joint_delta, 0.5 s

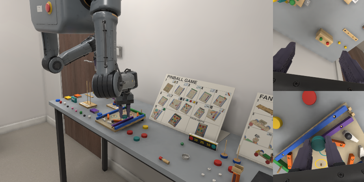R joints -15 16 -27 108 -43 -82 11, 262 -117 69, 6 -1 -100, -88 46 -5, 30. L joints -3 4 4 120 4 -104 19, 434 302 251, 22 7 -97, -44 90 -3, 94. Torso joints 616. Base. Camera -486 -938 536, 68 67 -28, 71 -71 3

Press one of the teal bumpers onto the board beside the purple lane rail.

R579499385430574520548470 L500499501500500500499500
